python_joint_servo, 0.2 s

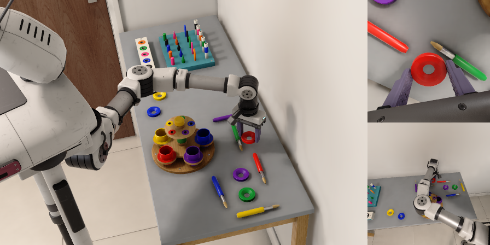R joints -41 86 95 85 93 84 113, 818 -18 61, 1 0 -100, -39 92 0, 56. Torso joints 625. Base. Camera -9 -1046 1334, 36 65 -67, 83 -55 -10
arm.servo_j([-0.710, 1.510, 1.660, 1.480, 1.630, 1.470, 1.969])
arm.gripper.move(0.056)
torso.move(0.625)
base.move(0.000, 0.000, 0.000)

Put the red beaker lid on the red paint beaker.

arm.servo_j([-0.832, 1.543, 1.650, 1.755, 1.611, 1.496, 1.819])
arm.gripper.move(0.047)
